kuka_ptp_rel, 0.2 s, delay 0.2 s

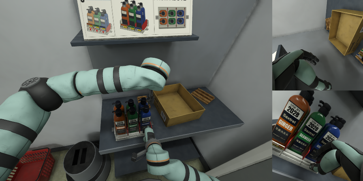R joints 5 26 -49 133 -1 -103 103, 354 -119 893, 36 7 -93, 90 -28 33, 16, tips 12 25 104, 18 54 105, 3 54 105. L joints 96 13 -65 94 60 -94 38, 486 -164 1171, 76 22 -61, -29 96 -2, 63, tips 13 -2 105, 17 -78 105, 3 -77 105. Torso joints 302. Base. Head -11 38. Camera 112 -19 1439, 73 -15 -67, -19 -98 1

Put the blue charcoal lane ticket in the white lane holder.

R: PTP_REL {A1 2.42, A2 3.21, A3 10.67, A4 -1.92, A5 17.86, A6 0.20, A7 -2.85}
R: GRIP(16.6)
L: GRIP(63.4)
